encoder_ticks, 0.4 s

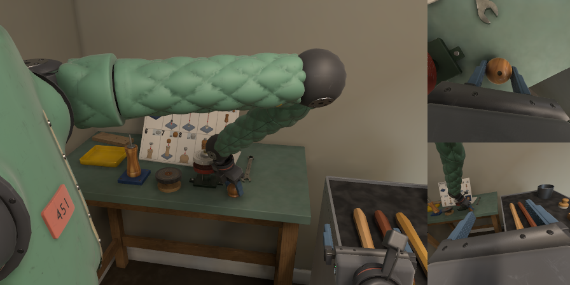R joints 10 14 -17 127 -113 55 -38, 649 15 289, 42 91 -7, 91 -41 8, 110. L joints 95 -7 131 116 134 53 -101, 572 612 26, 32 18 -93, 48 -88 0, 51. Torso joints 834. Base. Camera 273 -435 721, 19 89 -42, 98 -21 -1
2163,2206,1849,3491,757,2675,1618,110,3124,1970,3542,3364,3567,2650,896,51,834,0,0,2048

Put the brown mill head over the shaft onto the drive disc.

2164,2206,1850,3493,756,2676,1621,110,3156,1952,3531,3434,3565,2679,869,43,833,0,0,2048
